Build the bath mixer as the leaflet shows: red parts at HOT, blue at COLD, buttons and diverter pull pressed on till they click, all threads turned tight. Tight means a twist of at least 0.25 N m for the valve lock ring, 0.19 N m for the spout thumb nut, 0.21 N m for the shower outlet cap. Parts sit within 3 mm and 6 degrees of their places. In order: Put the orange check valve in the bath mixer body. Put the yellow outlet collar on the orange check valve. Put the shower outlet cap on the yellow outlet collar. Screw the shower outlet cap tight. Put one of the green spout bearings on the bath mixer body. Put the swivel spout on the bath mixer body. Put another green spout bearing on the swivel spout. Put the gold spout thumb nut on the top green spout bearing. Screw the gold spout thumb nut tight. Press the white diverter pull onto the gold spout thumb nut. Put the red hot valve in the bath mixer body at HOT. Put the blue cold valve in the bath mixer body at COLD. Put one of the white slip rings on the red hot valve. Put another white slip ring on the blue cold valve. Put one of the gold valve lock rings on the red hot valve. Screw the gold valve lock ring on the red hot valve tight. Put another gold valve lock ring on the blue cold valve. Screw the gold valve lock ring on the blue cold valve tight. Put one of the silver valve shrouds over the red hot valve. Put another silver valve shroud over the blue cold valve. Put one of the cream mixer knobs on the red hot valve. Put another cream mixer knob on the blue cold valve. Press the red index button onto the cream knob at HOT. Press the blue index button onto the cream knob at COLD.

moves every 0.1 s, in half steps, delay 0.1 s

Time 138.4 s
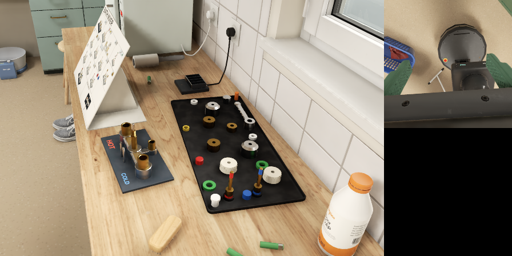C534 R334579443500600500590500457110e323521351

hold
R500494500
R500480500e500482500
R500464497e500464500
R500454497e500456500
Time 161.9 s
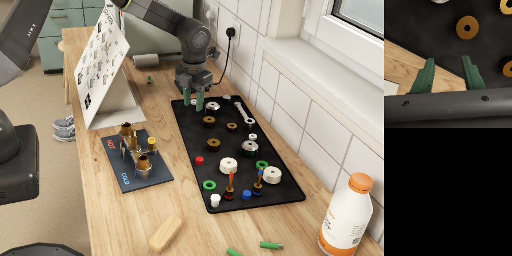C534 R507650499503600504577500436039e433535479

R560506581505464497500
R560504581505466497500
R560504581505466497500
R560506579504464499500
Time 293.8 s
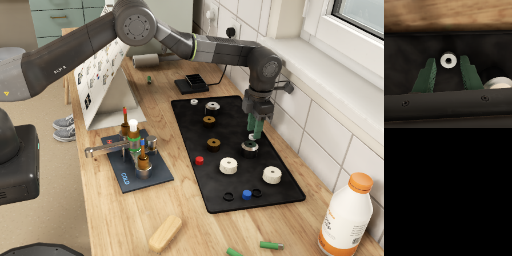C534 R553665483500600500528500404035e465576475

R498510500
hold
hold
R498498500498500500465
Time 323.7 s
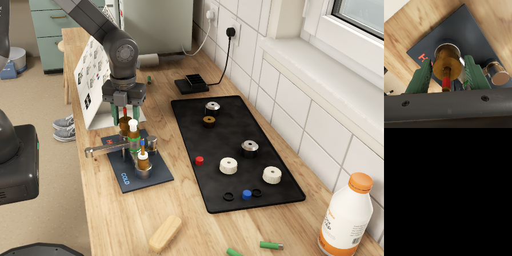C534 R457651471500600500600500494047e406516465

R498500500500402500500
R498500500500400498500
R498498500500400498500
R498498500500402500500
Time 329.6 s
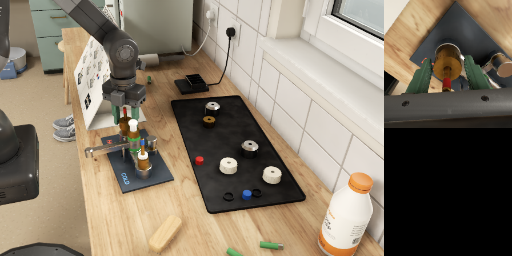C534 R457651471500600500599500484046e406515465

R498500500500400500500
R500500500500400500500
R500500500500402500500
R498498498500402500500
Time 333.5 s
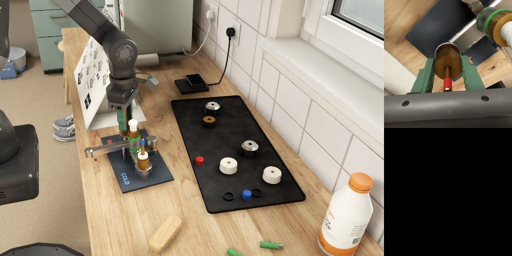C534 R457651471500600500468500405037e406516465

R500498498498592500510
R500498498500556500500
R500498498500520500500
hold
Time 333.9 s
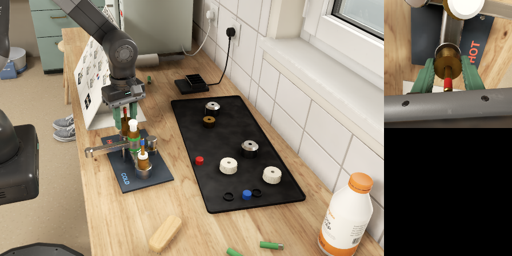C534 R457651471500600501419500442043e406516465

R498498500498492500500
R498498500500458500500
R498500500500422500500
R500500500500404500500
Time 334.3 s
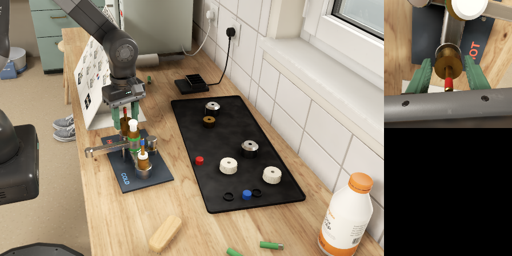C534 R457651471500600500427500432047e406516465

R498500500500400500500
R498498500500400500500
R498498498500400500500
R498498500500402500500
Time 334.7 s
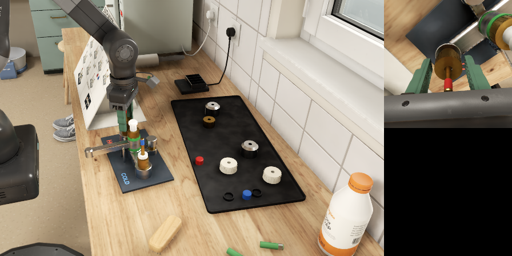C534 R457651471500600500501500400047e406516465

R498500500500402500500
R500500500500400500500
R500500498500400500500
R498498500500402500500
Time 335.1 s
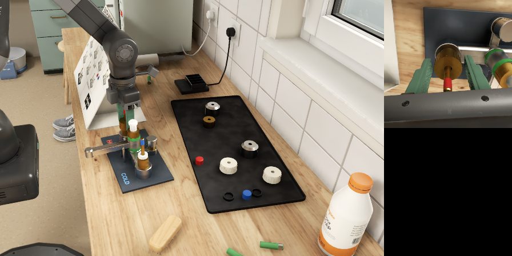C534 R457651471500600500562500421047e406516465

R498498500500402500500
R498500500500400500500
R498500500500400500500
R498500500500400500500
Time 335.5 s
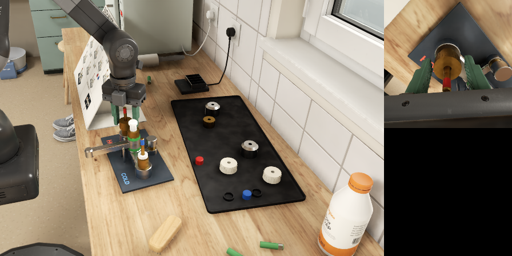C534 R457651471500600500599500484047e406516465

R498498500500400500500
R498498498500402500500
R500498498500402500500
R500500500500400500500
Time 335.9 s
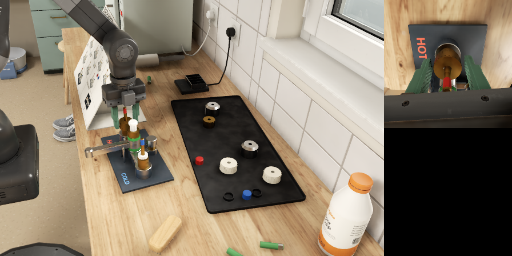C534 R457651471500600500583500556047e406516465

R498500500502408500500
R498500500502442500500
hold
hold
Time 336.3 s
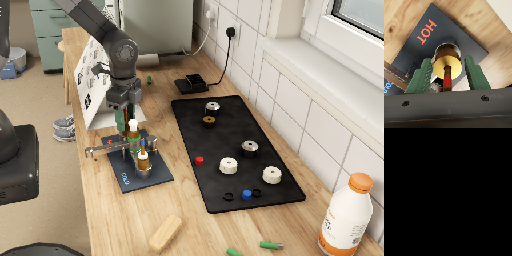C534 R457651471499600500535500594047e406516465

R498498500500500498460
R498498500500500498460
R498498500500500500460
R498500500500500500460
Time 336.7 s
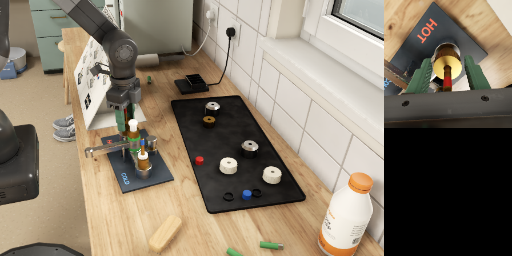C534 R457651471500600500533500594041e406515465

R500500500
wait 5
R500500500500542500500
R500500500500584500500
R500500500500600500500
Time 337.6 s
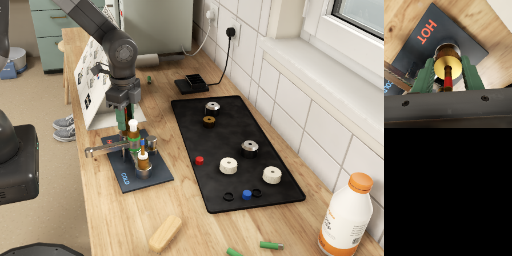C534 R457651471500600500544500590037e406515465

R500500500500600500500
R500500500500600500500
R500500500500600500500
R500498500500600500500
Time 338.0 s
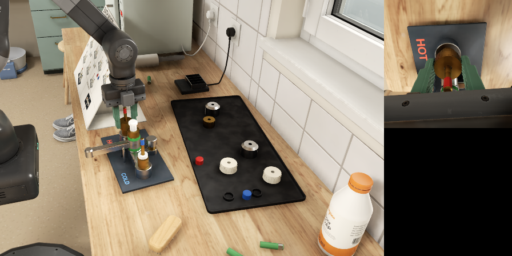C534 R457651471500600500593500536037e406516465

R500498500500600500500
R500498500500600500500
R500498500500600500500
R500498500500600500500
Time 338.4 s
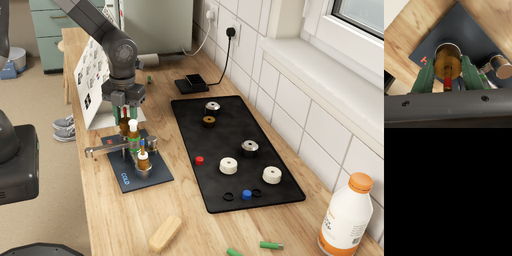C534 R457651471500600500589500453037e406516465

R500498500500600500500
R500498500500598500500
R500498500500598500500
R500498500500600500500
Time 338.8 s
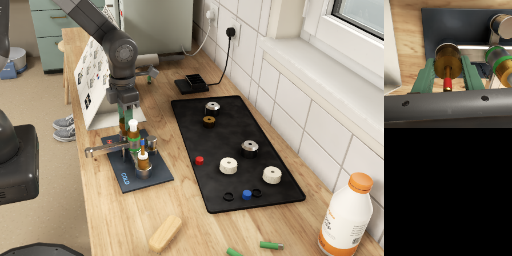C534 R457651471500600500533500406037e406516465

R500498500500600500500
R500498500500600500500
R500498500500600500500
R500498500500600500500
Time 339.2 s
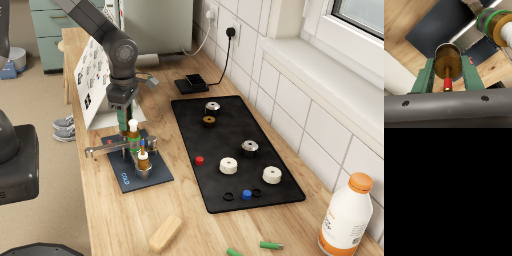C534 R457651471500600500460500409037e406516465

R500498500500592500510
R500498500500558500500
hold
hold
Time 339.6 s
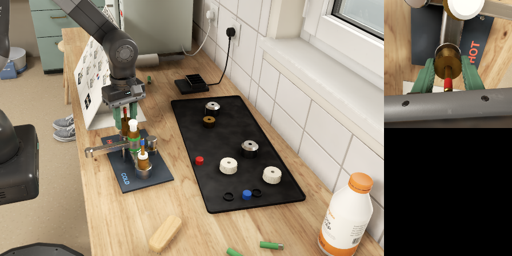C534 R457651471500600500419500441037e406516465

R498498498500492500500
R498500498500456500500
R498500500500418500500
R498500500500400500500
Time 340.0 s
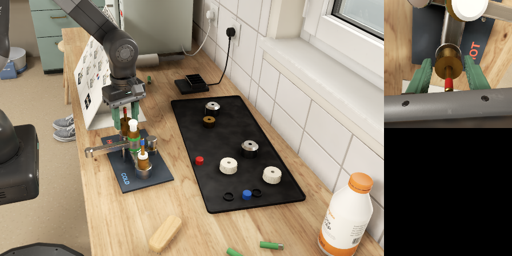C534 R457651471500600500427500432047e406516465

R498498500500396500500
R498498500500396500500
R498498500500396500500
R498500500500396500500
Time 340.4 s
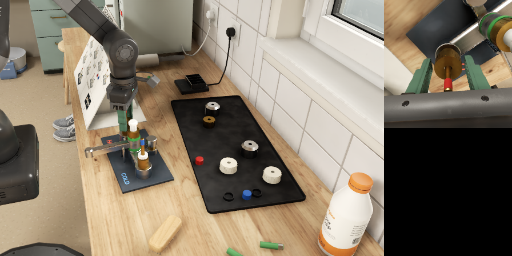C534 R457651471500600500495500400047e406516465

R498500500500396500500
R500500500500396500500
R500498498500396500500
R498498498500396500500
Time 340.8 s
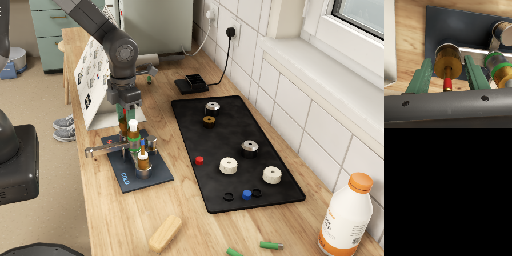C534 R457651472500600500567500426047e406516465

R498500500500396500500
R498500500500396500500
R498498500500396500500
R498498500500396500500
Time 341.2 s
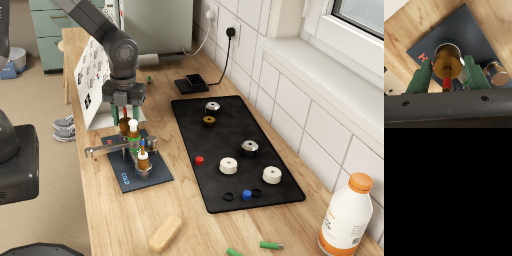C534 R457651471500600500600500495047e406516465

R498500500500396500500
R500500500502396500500
R500500500502396500500
R498498498500396498500
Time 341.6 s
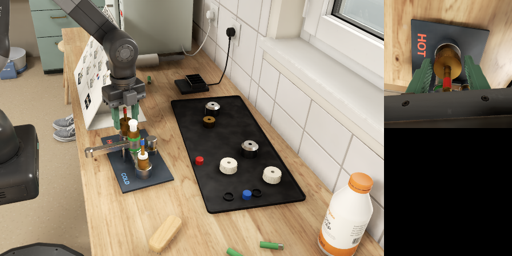C534 R457651472500600500574500568047e406516465

R498498498500396498500
R498498500500396500500
R498500500500404500500
R498500500500440500500
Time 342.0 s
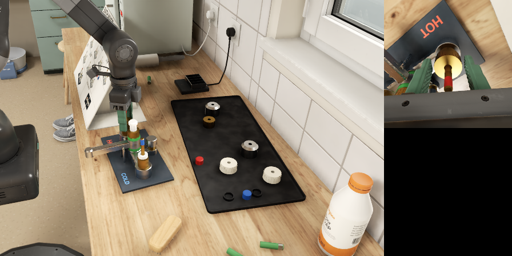C534 R457651471500600500504500600047e406516465

hold
hold
R500500500500500500460
R500498500500500500460
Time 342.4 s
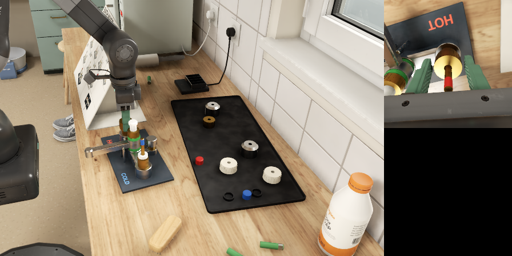C534 R457651471500600500478500598047e406516465

R498498500500500500460
hold
hold
hold
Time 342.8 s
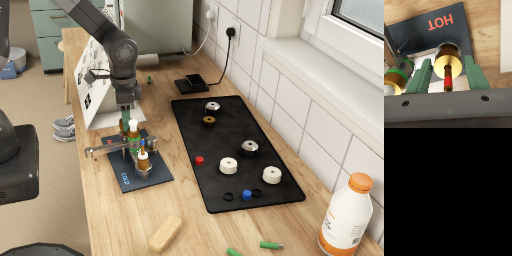C534 R457651471500600500478500597047e406516465

hold
R498500500500500500490
R498500500500500500490
R498500500500500500490
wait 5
R498500500500542500500
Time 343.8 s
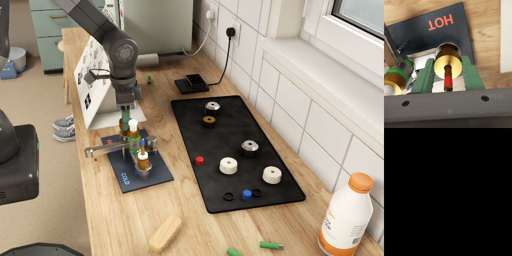C534 R457651471500600500478500597037e406516465

R498500500500584500500
R498500500500598500500
R498500500500600500500
R498500500500600500500
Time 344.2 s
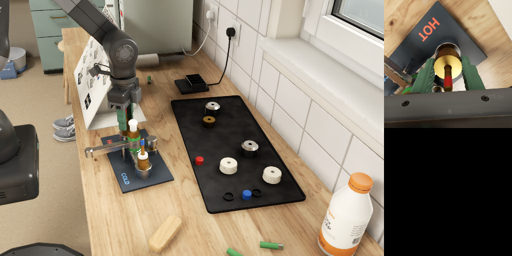C534 R457651471500600500535500594037e406516465

R500500500500598500500
R500500500500598500500
R500500500500600500500
R500500500500600500500
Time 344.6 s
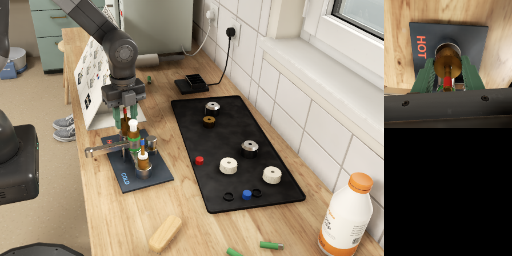C534 R457651471500600500590500545037e406516465

R500498500500600500500
R500498500500600500500
R500498500500600500500
R500498500500600500500
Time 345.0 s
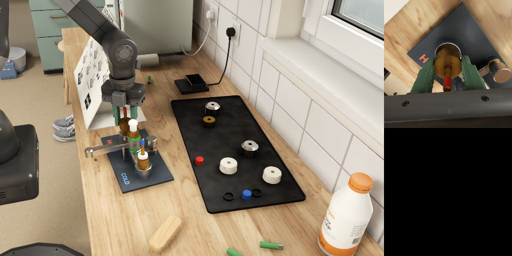C534 R457651471500600500593500462037e406515465

R500498500500598500500
R500498500500598500500
R500498500500600500500
R502498500500600500500
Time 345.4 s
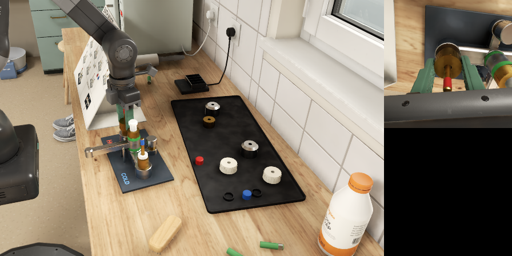C534 R457651471500600500550500414037e406515465

R502498500500600500500
R502498500500600500500
R502498500500592500500
R502498500500558500500
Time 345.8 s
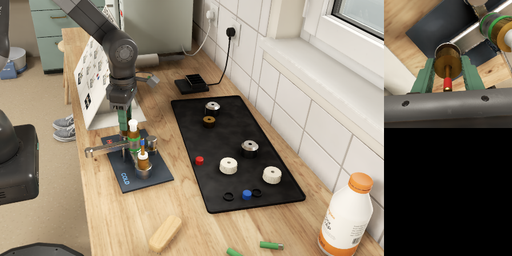C534 R457651471500600500479500402037e406516465

R498498500500522500500
hold
hold
R498498500500502500510
hold
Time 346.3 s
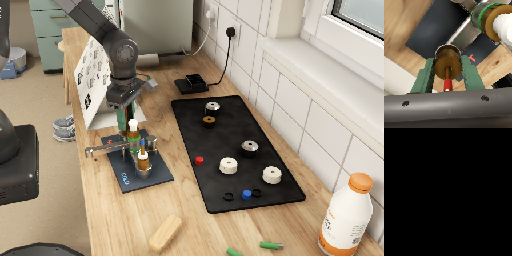C534 R457651471500600500463500407037e406516465

hold
hold
hold
R498500500
R498490500
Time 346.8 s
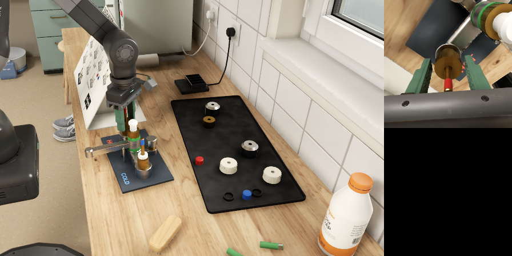C534 R457651471500600500462500407047e406516465

R498474500
R511462498500492500500
R533456495500480500500
R561466496500464500500
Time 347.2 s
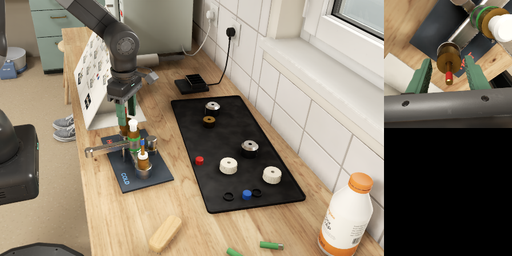C534 R459645471500600500467500406047e403514463

R583488500500450500500
R594506505500442500500
R595514512500440500500
R592516519500438498500
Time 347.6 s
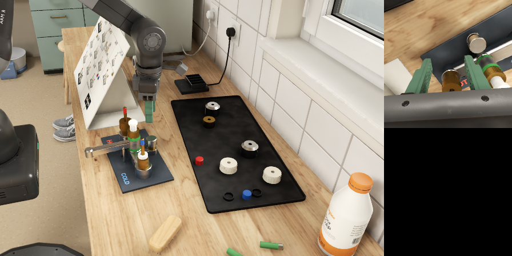C534 R477643472499600500504500400047e411517464

R591516527500436498500
R587516537500436498500
R584516544500438498500
R578516553500438498500
